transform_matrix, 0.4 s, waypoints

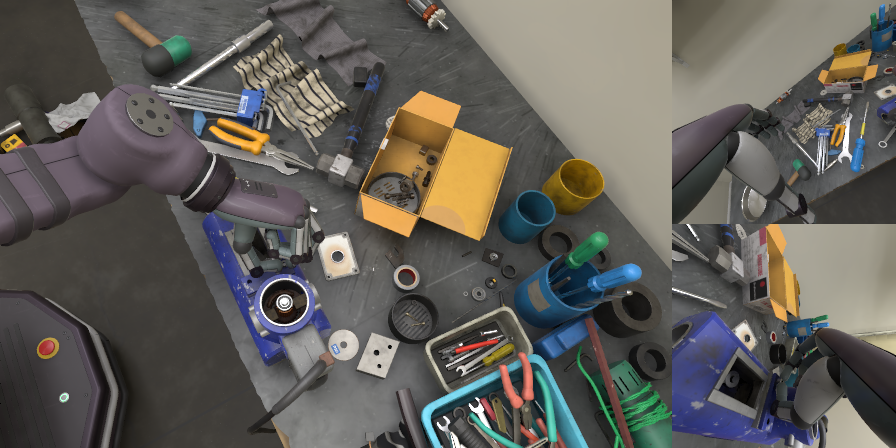R 700 -208 104, -7 -58 -81, 98 -18 4, 0, tips 16 31 120, 17 50 123, 7 37 66, -9 35 58, -23 35 53. L 611 175 333, 0 0 -100, -100 0 0, 114, tips 15 24 137, 21 -109 141, 4 -109 140, -13 -110 136, -28 -111 118. Camera 622 -392 690, 26 33 -91, 87 -49 7
right matrix: 0.169 0.983 -0.069 0.700 0.796 -0.177 -0.579 -0.208 -0.582 0.043 -0.812 0.104; gripper: 0.000; thumb: 0.016 0.031 0.120; index: 0.017 0.050 0.123; middle: 0.007 0.037 0.066; ring: -0.009 0.035 0.058; little: -0.023 0.035 0.053
left matrix: -0.001 -1.000 -0.003 0.611 -1.000 0.001 0.000 0.175 0.000 0.003 -1.000 0.333; gripper: 0.114; thumb: 0.015 0.024 0.137; index: 0.021 -0.109 0.141; middle: 0.004 -0.109 0.140; ring: -0.013 -0.110 0.136; little: -0.028 -0.111 0.118

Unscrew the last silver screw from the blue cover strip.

right matrix: -0.222 0.954 0.200 0.701 0.785 0.296 -0.544 -0.206 -0.579 0.036 -0.815 0.101; thumb: 0.017 0.035 0.119; index: 0.018 0.043 0.120; middle: 0.007 0.038 0.066; ring: -0.009 0.037 0.057; little: -0.023 0.035 0.052
left matrix: 0.000 -1.000 -0.001 0.611 -1.000 0.000 0.000 0.174 0.000 0.001 -1.000 0.333
